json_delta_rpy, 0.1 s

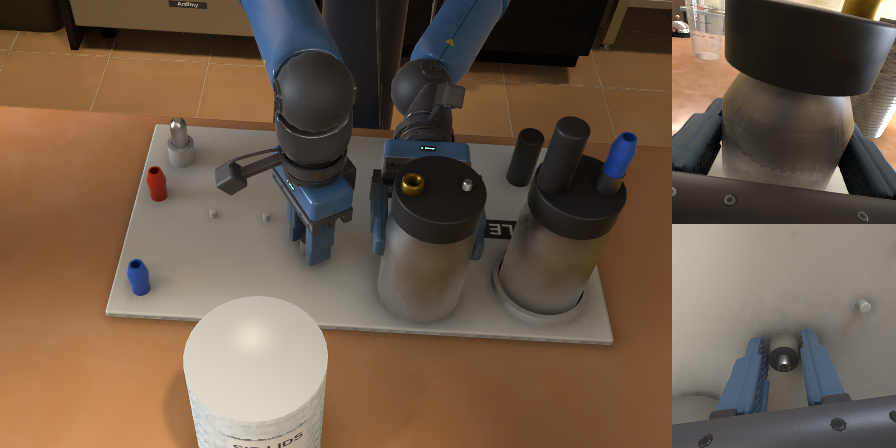R 623 -28 27, 0 0 -100, -83 -56 0, 30. L 663 101 96, 99 6 -9, 6 -100 0, 91. Camera 1193 20 736, -65 -2 -76, -9 99 5

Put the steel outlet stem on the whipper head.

{"right": {"position": {"x": 0.7, "y": 0.5, "z": 0.1}, "grip": 0.12}, "left": {"grip": 0.86}}
